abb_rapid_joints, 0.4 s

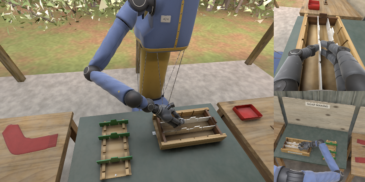R joints 30 41 -38 106 -64 0 128, 686 -50 902, 8 81 -58, 100 -7 4, 0, tips 0 -10 176, 15 10 178, -15 11 177. Torso joints 803. Base. Camera 1087 -394 1605, -69 11 -71, 14 99 2
MoveAbsJ [29.8,41.0,-37.9,106.2,-63.9,-0.3,127.9], vmax, fine, tool0;
g_MoveTo 0.0;
Set_thumb [0.0,-10.1,175.6];
Set_index [15.2,10.4,177.5];
Set_middle [-15.2,10.9,177.1];
Set_torso [802.7];
Set_base [0.0,0.0,0.0];

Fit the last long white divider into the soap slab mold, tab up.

MoveAbsJ [29.3,40.8,-38.2,105.4,-63.4,-0.3,126.8], vmax, fine, tool0;
Set_thumb [0.0,6.0,167.6];
Set_index [15.2,-4.4,170.7];
Set_middle [-15.2,-1.0,171.9];
Set_base [-0.1,0.0,0.0];
